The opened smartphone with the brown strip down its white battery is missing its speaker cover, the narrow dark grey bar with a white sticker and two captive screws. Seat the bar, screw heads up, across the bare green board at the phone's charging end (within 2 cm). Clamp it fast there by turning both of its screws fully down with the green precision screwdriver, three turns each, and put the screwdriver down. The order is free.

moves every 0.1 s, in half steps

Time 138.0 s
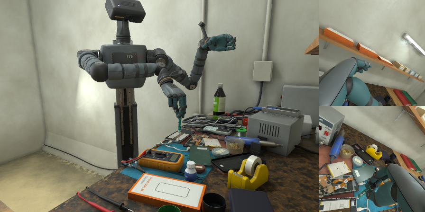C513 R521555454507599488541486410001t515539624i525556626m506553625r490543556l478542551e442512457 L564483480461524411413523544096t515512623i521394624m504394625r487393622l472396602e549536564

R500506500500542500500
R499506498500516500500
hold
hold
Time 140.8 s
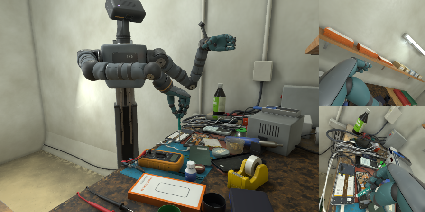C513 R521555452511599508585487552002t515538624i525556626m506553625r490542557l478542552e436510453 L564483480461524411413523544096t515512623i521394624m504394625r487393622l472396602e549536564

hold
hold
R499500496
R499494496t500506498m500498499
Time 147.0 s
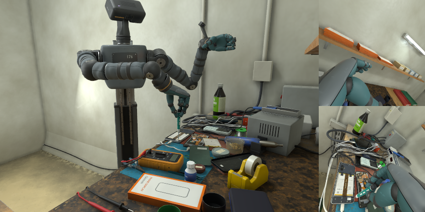C513 R520554452511599508584487552002t515538624i524556626m506553625r489543557l478542552e435510453 L564483480461524411413523544096t515512623i521394624m504394625r487393622l472396602e549536564

R502512496
R499512496
hold
hold
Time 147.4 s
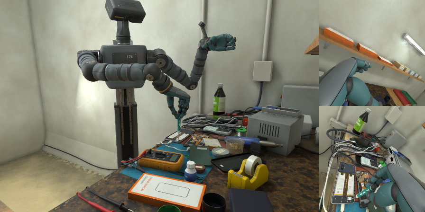C513 R520555452511599508584486552002t515538623i524556626m506553624r489543557l478542552e436511453 L564483480461524411413523544096t515512623i521394624m504394625r487393622l472396602e549536564

R501504494498504501500t499507498e489488496
R499506496498530501500t499509498i499494498m500498499e467482483
R499506498501554502500t499507498r500500499
R497504500502560499500t499506499i499495499
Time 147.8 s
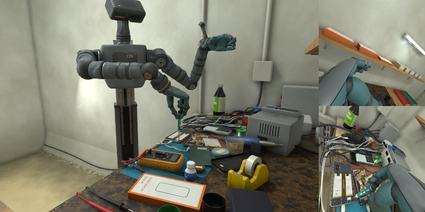C513 R520555452511599505594488533001t514538624i525556626m506554625r489543557l478542552e430508451 L564483480461524411413523544096t515512623i521394624m504394625r487393622l472396602e549536564

R497506500500558500500t500507498m500497499
R497506500500556500500i498494498m500496499
R498506501503554500500t500508497e489470496 Le496506501
R498506501503554500500l501500499e497506500 Le496506501
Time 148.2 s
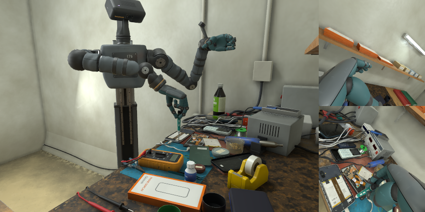C513 R520555452513599500599487492001t514538624i525555626m506553625r490543556l478542552e425501449 L564483480461524411413523544096t515512623i521394624m504394625r487393622l472396602e549536564

R499506498500560500500
R500506497500566500500
R502506499500570500500
R502506499500570500500e549534518
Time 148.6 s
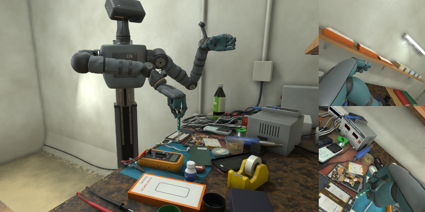C513 R520555453512599495584488448001t514538624i525555626m506553625r490543556l478542551e428503450 L564483480461524411413523544096t515512623i521394624m504394625r487393622l472396602e549536564

R500506500500570500500
R500506500500570500500
R502506499500570503500
R501504502500568503500t502509498i498494498
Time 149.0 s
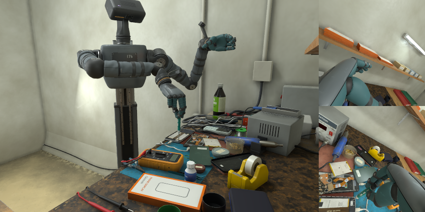C513 R520555453508599490547487413001t514538624i525555626m506553625r490543556l478542551e441509455 L564483480461524411413523544096t515512623i521394624m504394625r487393622l472396602e549536564

R500504500500544500500
R499504498500518500500
hold
hold
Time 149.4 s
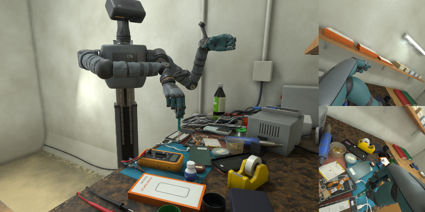C513 R520555453505599488529487405001t515539624i525556626m506553625r490543556l478542551e446510459 L564483480461524411413523544096t515512623i521394624m504394625r487393622l472396602e549536564

R500496497
R500488497500492500500
R498490497500460500500t500507497
R496498495500424500500t500505498i498494498m500498499l500500501e432484461
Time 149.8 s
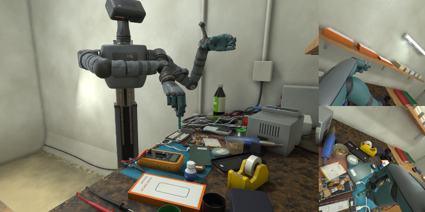C513 R521553453506599489541487410001t515538624i525556626m506553625r490543556l478542551e443509456 L564483480461524411413523544096t515512623i521394624m504394625r487393622l472396602e549536564

R494502492500408500500t500506498
R494502492500406500500t500508498
R498502494500414500500t500509497i498493498m500497498
R500502497500424500500e463478488
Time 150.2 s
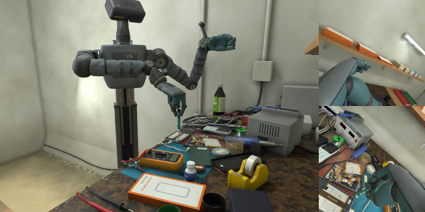C513 R520553453511599495588488455002t515538624i525556626m506553625r490543556l478542551e427507450 L563483480461524411413523544096t515512623i521394624m504394625r487393622l472396602e549536564

R501502494502430499500
R500502493502436499500l500500499
R501502492500440500500i498493497
R501502492500440500500
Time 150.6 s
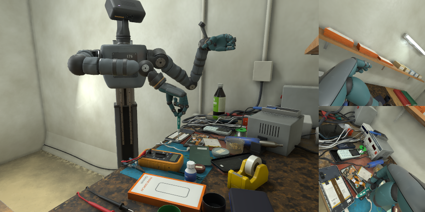C513 R520553452512599501599488501001t515538624i524556626m506553625r490543556l478542551e425505449 L564483480461524411413523544096t515512623i521394624m504394625r487393622l472396602e549536564

R501504494500438500500
R501504494500434500500e539516515
R502504496500436497500e551500517
R502502496500460497500
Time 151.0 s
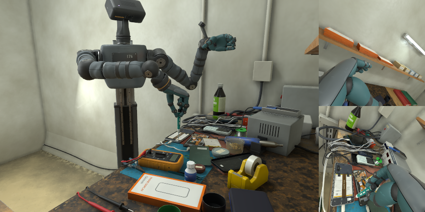C513 R520553452510599507588488546001t515538624i524556626m506553625r490543556l478542551e434509452 L564483480461524411413523544096t515512623i521394624m504394625r487393622l472396602e549536564

hold
Rt499507498i498494498m500498499
Rt499506498i499495498l501500501
Rr500500501
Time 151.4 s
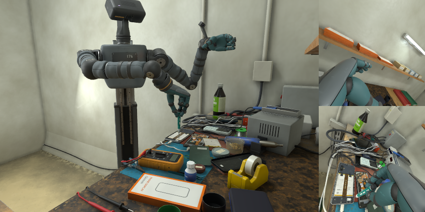C513 R520553452510599508585487551002t514538624i525556626m506553625r490543556l478542551e435509453 L564483480461524411413523544096t515512623i521394624m504394625r487393622l472396602e549536564

hold
R501506494
R501508494
R501512494
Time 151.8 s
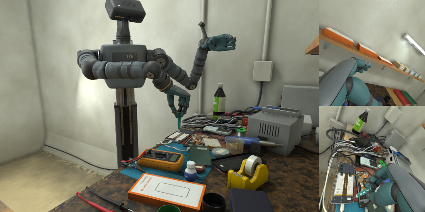C513 R520554452510599507585487551002t514538624i525556626m506554625r490543557l478542551e436509453 L564483480461524411413523544096t515512623i521394624m504394625r487393622l472396602e549536564

R501514494
hold
R499506496
hold
Rt500508497i498494498
Rt500509497m500497499r500500499
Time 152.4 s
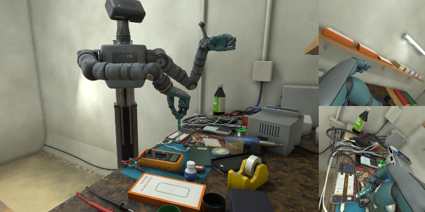C513 R521555452510599507585487551001t514538624i525556626m506554625r490543557l478542551e436510453 L564483480461524411413523544096t515512623i521394624m504394625r487393622l472396602e549536564

R499506496500518500500
R498506497498546501500i498493498
R496506498500560500500t502508497m499496498l500500499
R494506499502560499500e458452482
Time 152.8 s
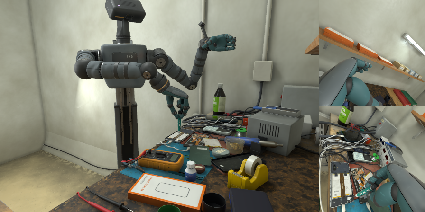C513 R520555451512599503596488526001t514539624i525555626m506554625r490543556l478542551e428508450 L564483480461524411413523544096t515512623i521394624m504394625r487393622l472396602e549536564

R496506501502556499500
R497506502500554500500e488462494 Le496506501
R497506502501552502500e494496499
R500506500501556502500e504516502
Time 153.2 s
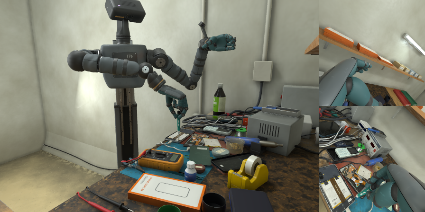C513 R520555452512599499598488486001t514538623i525555626m506553624r490543556l478542551e424501449 L564483480461524411413523544096t515512623i521394624m504394625r487393622l472396602e549536564

R500506497500564500500
R500506500500570500500
R500504500499570498500e544522514
R500504500499570498500e554530522
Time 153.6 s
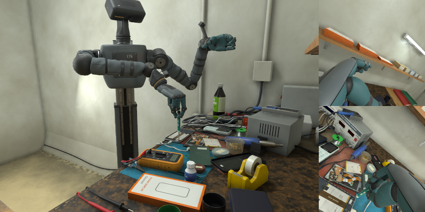C513 R520555453511599493580487441001t514538623i525555626m506553624r490543556l478542551e430506450 L564483480461524411413523544096t515512623i521394624m504394625r487393622l472396602e549536563

R500504500500570500500
R500504500501570502500
R501504502500570503500
R501504502498554501500
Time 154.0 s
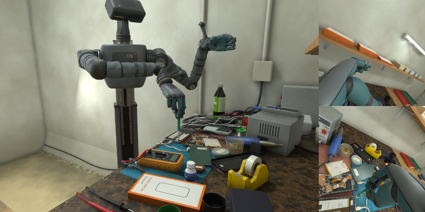C513 R520555453506599489540487409001t514538623i525555626m506553624r490543556l478542551e443510457 L564483480461524411413523544096t515512623i521394624m504394625r487393622l472396602e549536564

R500504500500526500500
hold
hold
hold
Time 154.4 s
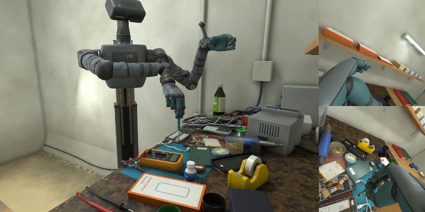C513 R520555453505599488529487405001t514538623i525555626m506553624r490543556l478542551e446510459 L564483480461524411413523544096t515512623i521394624m504394625r487393622l472396602e549536564

R500496497
R500488497500494500500
R498490494500460500500
R495498494500422500500t501508498i498494498e428488459
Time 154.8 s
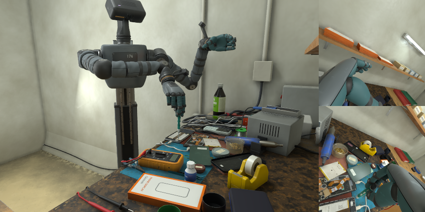C513 R520553453506599489540487409001t514538623i525555626m506553624r490543556l478542551e443509457 L564483481461524411413523544096t515512623i521394624m504394625r487393622l472396602e549536564

R494500492500406500500e416486459
R494502492502406499500e424488470
R498502494502414499500e441484479
R501502494500424500500e463476488
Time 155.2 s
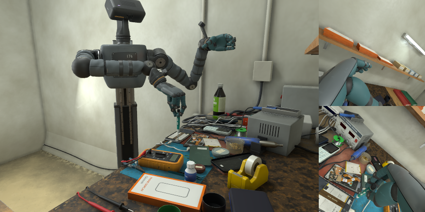C513 R519553452511599495588488455001t514538624i525555626m506553625r490543556l478542551e426507450 L563483480461524411413523544096t515512623i521394624m504394625r487393622l472396602e549536564

R501502494500430500500
R500500493502436499500
R500502490502440499500
R501502492500442500500
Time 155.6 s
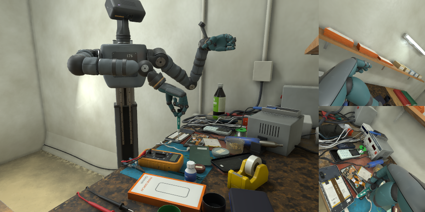C513 R520553452512599501599488501001t514538624i525555626m506553625r490543556l478542551e424506449 L564483480461524411413523544096t515512623i521394624m504394625r487393622l472396602e548536564

R501504494500436500500
R504504495500432500500
R504504495500436497500e553502517
R502504496500462497500
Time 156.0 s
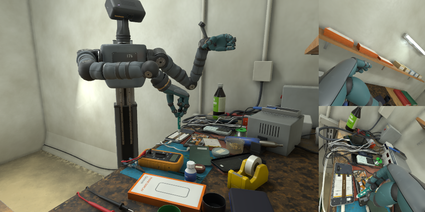C513 R520553452510599508588487547001t514538624i525555626m506553625r490543556l478542551e434510453 L564483480461524411413523544096t515512623i521394624m504394625r487393622l472396602e549536564

R499502496499488498500
hold
hold
hold
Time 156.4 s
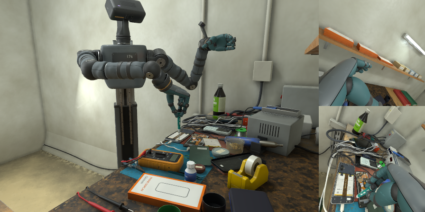C513 R520553452511599508585487551001t514538624i525555626m506553625r490543556l478542551e435510453 L564483480461524411413523544096t515512623i521394624m504394625r487393622l472396602e549536564

hold
R499506498
R496508501
R497512500
R499512496
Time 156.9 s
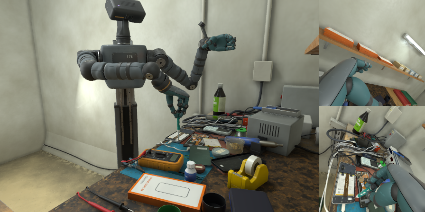C513 R520554452511599507585487551001t514538624i525555626m506553625r490543556l478542551e434510453 L564483480461524411413523544096t515512623i521394624m504394625r487393622l472396602e549536563

R499510496
hold
hold
hold
R499500496
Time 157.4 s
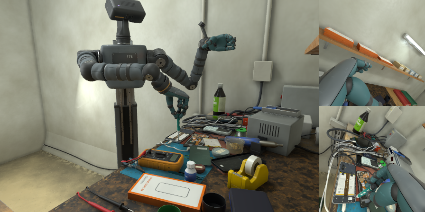C513 R520555452511599507585487551001t514538624i525555626m506553625r490543556l478542551e434511453 L564483480461524411413523544096t515512623i521394624m504394625r487393622l472396602e549536563

R500496497
R502492496
R502494496
R499498496
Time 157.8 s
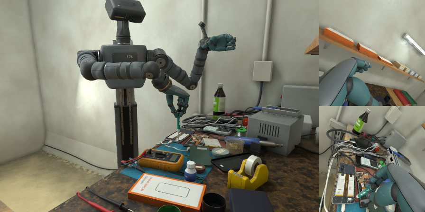C513 R520553452511599507585487551001t514538624i525555626m506553625r490543556l478542551e434510453 L564483480461524411413523544096t515512623i521394624m504394625r487393622l472396602e549536563

hold
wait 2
R500504497
R500508497
R500512497
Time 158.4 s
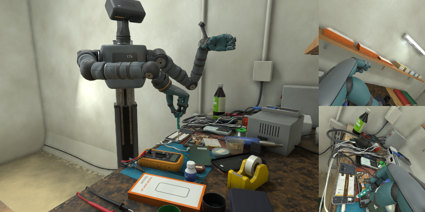C513 R520554453511599507585487551001t514538624i525555626m506553625r490543556l478542551e434510453 L564483480461524411413523544096t515512623i521394624m504394625r487393622l472396602e549536563

R500512497
R500508497
hold
hold
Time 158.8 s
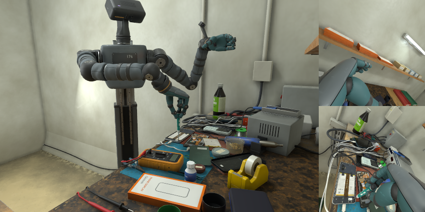C513 R520555453511599507585487551001t514538624i525555626m506553625r490543556l478542551e434511453 L564483480461524411413523544096t515512623i521394624m504394625r487393622l472396602e549536563

R499506496498528501500
R499506498498556501500t501505499i498496499m501499500l501500501e447472477
R496504501502562499500i498495498m500498499r500500501
R497506500502558499500t502506498m500497499
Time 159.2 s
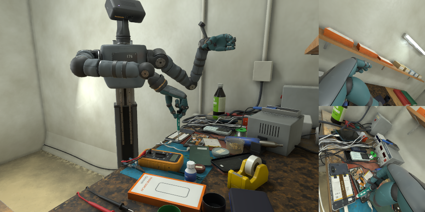C513 R519555453512599503598488517002t514538624i524555626m506553625r490543557l478541551e426506450 L563483480461524411413523544096t515512623i521394624m504394625r487393622l472396602e549536564

R500506500502554499500t501508498
R500506503502552499500r500500499e493476498 Le496506501
R500506503503552500500e500508500
R500506500500560500500l500500499e511524504
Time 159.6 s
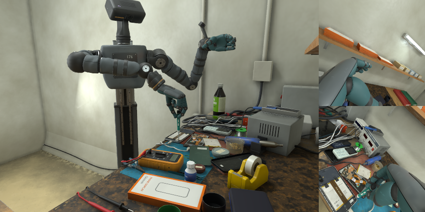C513 R520555454512599498597488478001t514538624i524555626m506553625r490543556l478541551e424502449 L564483480461524411413523544096t515512623i521394624m504394625r487393622l472396602e549536563

R500504497500566500500
R503504498500570500500
R504504499499570498500e552528518
R504504499499570498500
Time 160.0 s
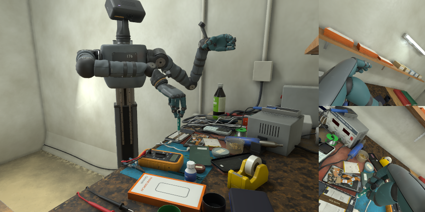C513 R520555454511599492574487434001t513539624i524555626m506554625r490543556l478541551e431508451 L564483480461524411413523544096t515512623i521394624m504394625r487393622l472396602e549536563

R502504499500570500500
R502504499501570502500
R503504498500570500500t503507497
R502504499500548500500
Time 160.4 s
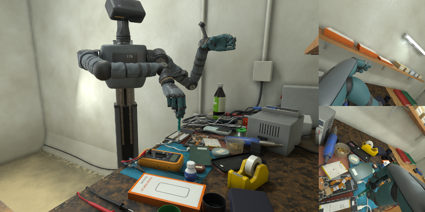C513 R521555454506599488532487406001t513539624i525555626m506554625r490543556l478541551e445511458 L564483480461524411413523544096t515512623i521394624m504394625r487393622l472396602e549536563

hold
Rt503505498
Rl500500501
hold
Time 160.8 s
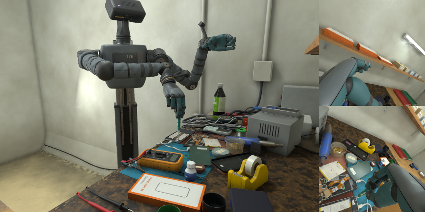C513 R521555454505599488529487405002t514538624i524555626m506553625r490543556l478541551e447511459 L564483480461524411413523544096t515512623i521394624m504394625r487393622l472396602e549536563

R500496497t502506499r500500501l501500501
R500488497500498500500
R499490496500468500500
R495496494500428500500
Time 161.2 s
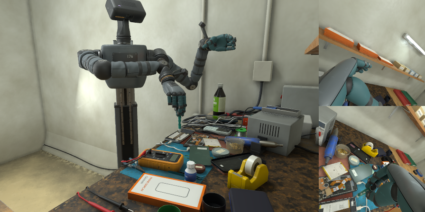C513 R521553454507599489545487412002t515537624i524555626m506552625r490543557l478541552e444510458 L564483481461524411413523544096t515512623i521394624m504394625r487393622l472396602e549536563

R492500493500408500500t501508497e413488455
R492502493500404500500e418484465
R496504495501410502500i498494498r500500499
R498504497503420500500l500500499e456480486
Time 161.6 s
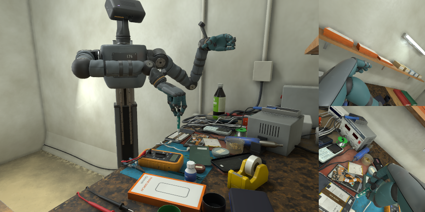C513 R520553454511599496591488460001t515538624i524556626m506553625r490543557l478541552e427508450 L564483480461524411413523544096t515512623i521394624m504394625r487393622l472396602e549536563

R498502494502428499500t500508498
R497500492500434497500
R498500491500438500500
R498502491500440500500
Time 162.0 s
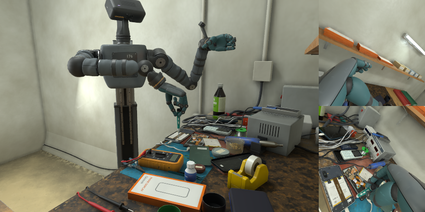C513 R520553453512599502599488507001t515538624i524556626m506553625r490543556l478541551e424506449 L564483480461524411413523544096t515512623i521394624m504394625r487393622l472396602e549536563

R501504494500436500500
R501506494500432500500e544516514
R501504494502436499500e551500517
R501502494500460497500
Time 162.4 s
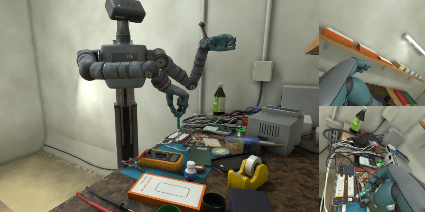C513 R520553453510599508586487550001t515538624i524556626m506553625r490543556l478541551e433510452 L564483480461524411413523544096t515512623i521394624m504394625r487393622l472396602e549536563

hold
Rt500506498i499494498m500498499
Rt500505498i499495498m500499499r500500501l500500501
R499504496
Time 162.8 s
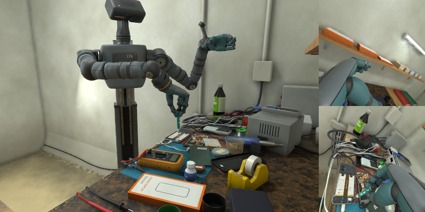C513 R520553452511599508584487552002t514538624i525555626m506553625r490543557l478541551e435510453 L564483480461524411413523544096t515512623i521394624m504394625r487393622l472396602e549536563

R499508496l501500502
R498512494r500500501
R500514493
R501512494
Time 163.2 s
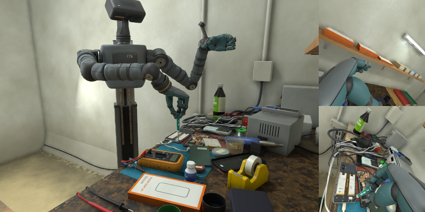C513 R519555452510599508585487552002t514538624i525555626m506553624r490543558l479541553e434511453 L564483480461524411413523544096t515512623i521394624m504394625r487393622l472396602e549536563

R499508496
hold
hold
Rt501507498i498495498
R502500496t501508497i498494498m500498499r500500499l500500499
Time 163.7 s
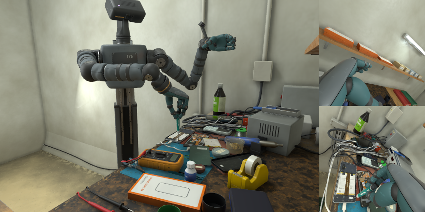C513 R519555452511599508585487552002t514538624i524555626m506553624r490543558l479541553e434511453 L564483480461524411413523544096t515512623i521394624m504394625r487393622l472396602e549536563

R502496496
R502494496t501506498i499495498r500500498
R499494496t500505499m501499500r500500499
Rr500500501
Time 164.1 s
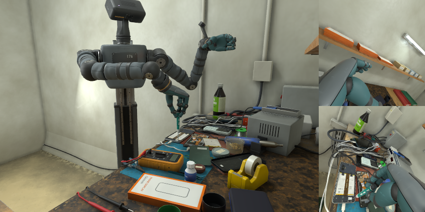C513 R519554452511599507585487552002t514538624i525555625m506553625r490543557l478541552e434510453 L564483480461524411413523544096t515512623i521394624m504394625r487393622l472396602e549536563

R499500496i498495499l500500501
hold
hold
R502506496
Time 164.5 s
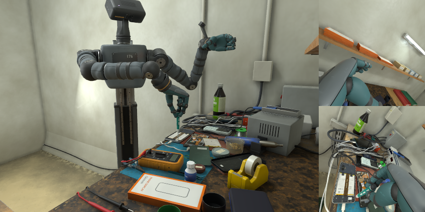C513 R519553452511599508585487552002t514538624i524556626m506554625r490543558l478541553e434510453 L564483480461524411413523544096t515512623i521394624m504394625r487393622l472396602e549536563

R505508496
R505510496
R502512496
R499510496
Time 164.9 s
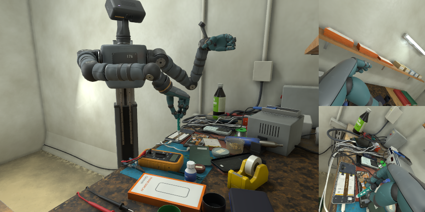C513 R520555452511599508585487552002t514538624i524556626m506554625r490543558l478541553e435511453 L564483480461524411413523544096t515512623i521394624m504394625r487393622l472396602e549536563

hold
Rt501506498m500498499
Rt501507498
R499506496500504500500t501508498i498494498m500497499r500500499l501500499
R498506497498528501500
R496506498498554501500r499500498e439474476
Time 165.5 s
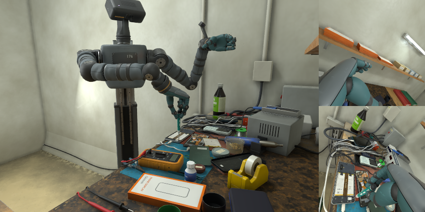C513 R520555452511599506589488544002t515538624i524556626m506554625r490543557l479541552e432511452 L564483480461524411413523544096t515512623i521394624m504394625r487393622l472396602e549536563

R494506499500562500500l500501499
R496506501502558499500
R498506501502554499500
R500506503503554500500e488480497
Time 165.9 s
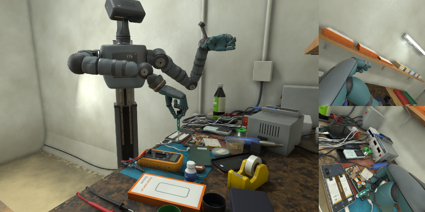C513 R519555453513599500599487502002t515538624i524556626m506553625r489543556l478542551e424502449 L564483480461524411413523544096t515512623i521394624m504394625r487393622l472396602e549536563

R498506501503554500500e496516501
R497506500500560500500
R499506498498566501500
R503506500500570500500
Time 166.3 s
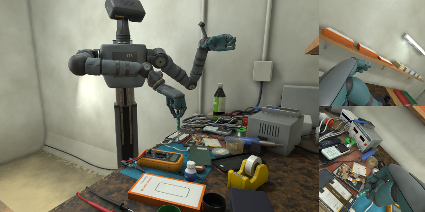C513 R519555453512599496591487460002t515538624i524556626m506553625r489543556l478542551e426505449 L564483480461524411413523544096t515512623i521394624m504394625r487393622l472396602e549536564

R503506500499570498500e552528518
R501506502499570498500e559534525
R500504500500570500500
R502506499501572502500
